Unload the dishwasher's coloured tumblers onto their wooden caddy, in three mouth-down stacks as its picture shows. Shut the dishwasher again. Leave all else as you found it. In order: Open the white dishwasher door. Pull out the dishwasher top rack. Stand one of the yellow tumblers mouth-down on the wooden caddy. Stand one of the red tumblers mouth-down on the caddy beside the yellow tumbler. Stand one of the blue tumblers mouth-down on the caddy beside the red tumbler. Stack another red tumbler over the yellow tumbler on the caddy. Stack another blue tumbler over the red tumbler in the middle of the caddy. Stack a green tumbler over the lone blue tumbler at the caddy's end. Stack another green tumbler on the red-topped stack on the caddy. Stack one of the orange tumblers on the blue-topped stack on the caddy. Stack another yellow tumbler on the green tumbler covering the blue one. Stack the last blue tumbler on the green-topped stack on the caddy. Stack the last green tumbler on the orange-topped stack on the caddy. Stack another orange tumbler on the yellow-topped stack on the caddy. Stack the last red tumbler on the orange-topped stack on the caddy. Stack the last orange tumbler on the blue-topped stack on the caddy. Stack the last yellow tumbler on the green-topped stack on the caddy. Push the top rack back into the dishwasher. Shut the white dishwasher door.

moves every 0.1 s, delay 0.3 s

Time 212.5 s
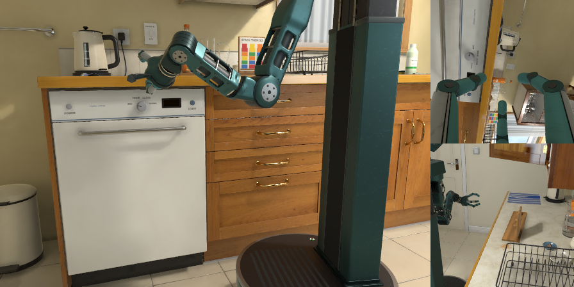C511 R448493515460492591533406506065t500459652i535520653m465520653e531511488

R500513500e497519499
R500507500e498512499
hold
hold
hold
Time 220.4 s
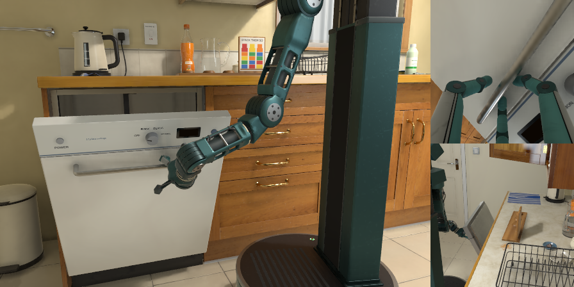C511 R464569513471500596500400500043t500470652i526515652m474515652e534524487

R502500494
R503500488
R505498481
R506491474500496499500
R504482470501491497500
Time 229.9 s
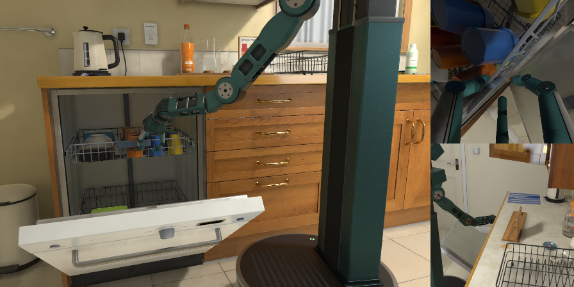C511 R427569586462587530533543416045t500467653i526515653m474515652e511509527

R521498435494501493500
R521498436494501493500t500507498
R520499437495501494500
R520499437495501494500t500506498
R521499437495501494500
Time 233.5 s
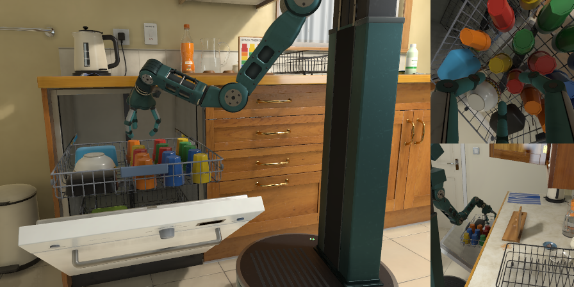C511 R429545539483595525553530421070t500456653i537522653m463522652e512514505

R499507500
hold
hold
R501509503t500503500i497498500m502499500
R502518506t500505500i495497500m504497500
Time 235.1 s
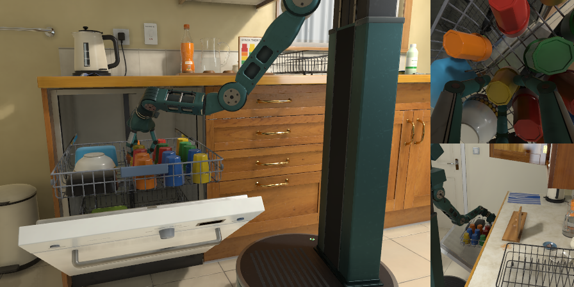C511 R426564548481595527554533423049t500467653i528516653m471517653e512514509

R500499500
R500493500
R500484500
R500473500
R500463500
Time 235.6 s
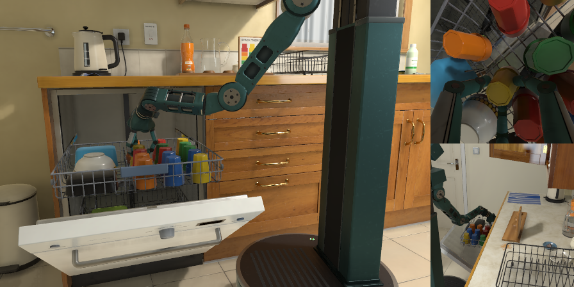C511 R426564548481595527555533423047t500468652i526515652m472516652e512514509

R501452499
R504444499501502501500
R511442497501505501500
R519442497502508500500
R524442500502510500500
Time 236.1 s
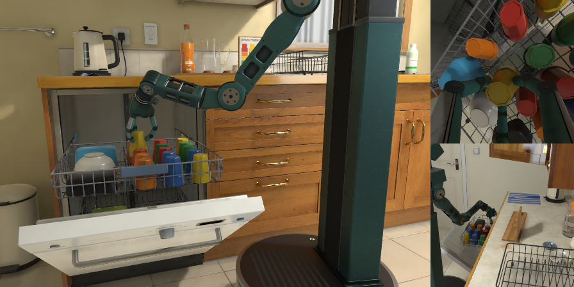C511 R427548547481594527554533423047t500468652i526515652m472516652e511513509

R526443504502511500500
R526444507503512500500
R527444508503513500500
R527444509503513501500
R528444511504513501500
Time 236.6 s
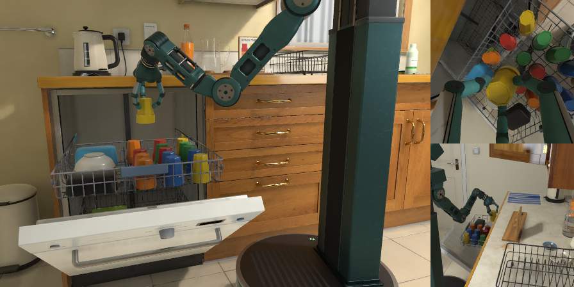C511 R437518547484593532542536417047t500468652i526515652m472516652e506509508

R528445514504514501500
R528447517505514501500
R527451525505514501500
R526458533504514501500
R525469544503514502500
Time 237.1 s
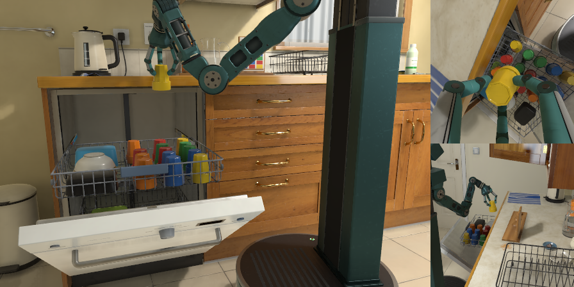C511 R451488552490591541522542412047t500468652i526515652m472516652e496499509

R525480552501513502500
R526487556500512501500
R528489556499511500500
R529491555499510500500
R531491554498509500500
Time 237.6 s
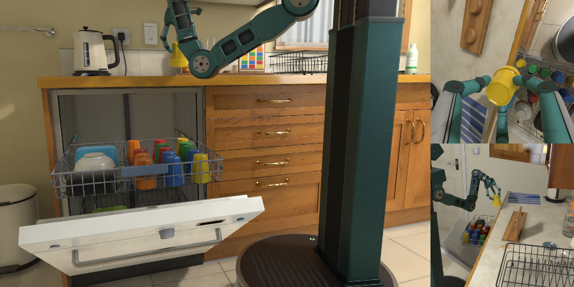C511 R464470568497588547500548412047t500468652i526515652m472516652e490488522

R533490552498508500500
R535489552497508500500
R536489550497508500500
R539488548497507500500
R541489546496507501500
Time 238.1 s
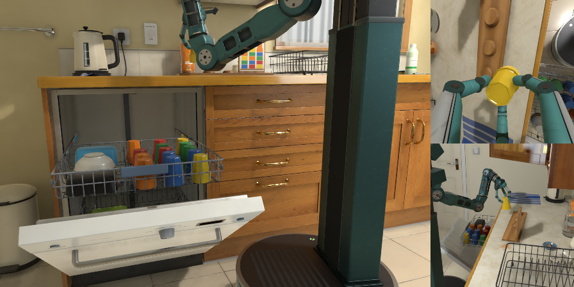C511 R483464600506590544482544412047t500468652i526515652m472516652e497481545

R542491545495507501500
R539496540496506501500
R532504533497504501500
R521515521498503501500
R511521510499502500500
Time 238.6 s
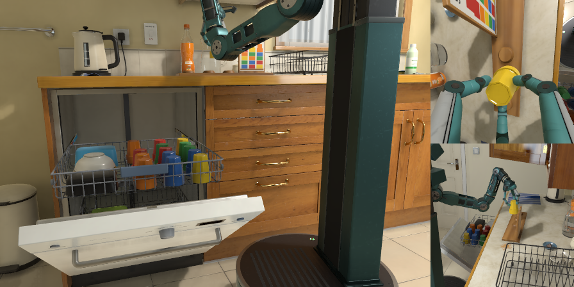C511 R504458625511593535470536412047t500468652i526515652m472516652e511470566

R503516503
hold
R500500500
hold
R501501499
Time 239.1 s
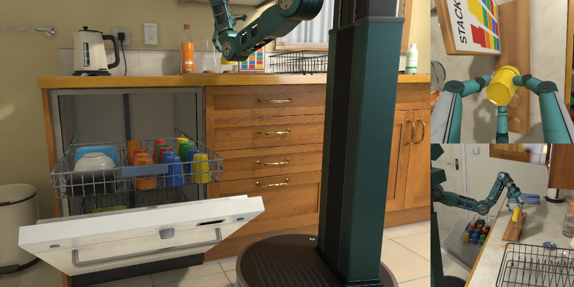C511 R515465635512595530465532412047t500468652i526515652m472516652e520472572

R501508498498500500500
R502515497497500500500
R502518498
R501517499499500500500
R500513499
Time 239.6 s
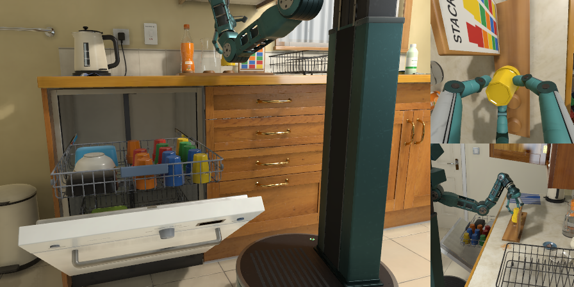C511 R515467635512595529465531412047t500468652i526515652m472516652e520473571

R499509500
R499505500
hold
Ri486493495m514491495
hold
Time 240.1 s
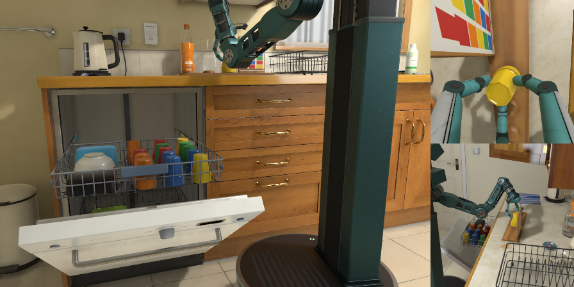C511 R515475634512595528465530411047t500468652i526515652m472516652e522479570

Rt500508498i490495497m510493496
Rt500503499i496498499m504498499
R500499500t500499500i501500500m499500500
Rt500499500m499501500
R500497500t500498500i501501500m498501500
R500488500t500498500i502501500m498501500
R500479499t500494500i506503500m496503500
R497475494501499500500t500491500i509505500m493504500
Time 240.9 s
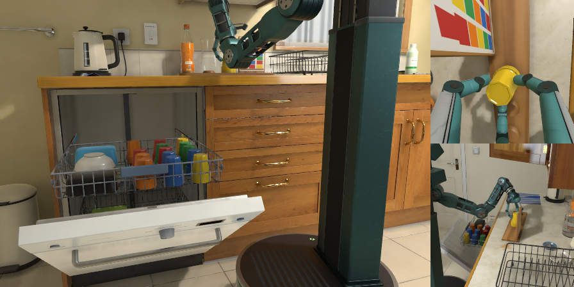C511 R515475634512595528465530411050t500467652i528516653m470517652e522479570

R491476487502498499500
R481487476504496500500
R472500466506494500500
R466512458507492500500
R464518453506491501500
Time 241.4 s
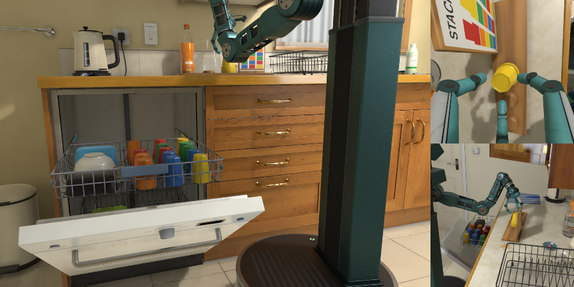C511 R514466633512595528466531411064t500459652i534520653m465520653e518472571

R465521450505491502500
R467521450503491502500
R468520449502490501500
R469520447502489500500
R471520446501488500500
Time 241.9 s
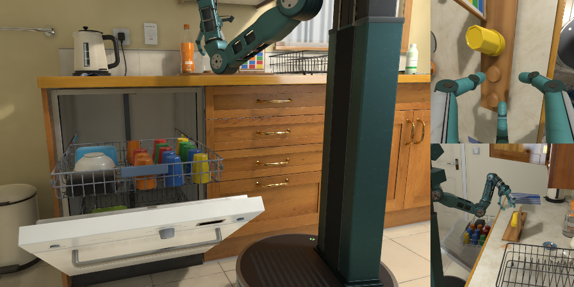C511 R496470610505591541479541411070t500457652i537521653m463522652e507486554

R472520445500488499500
R473521445499487498500
R474522446499487498500
R474525449498487498500
R473529452497486498500
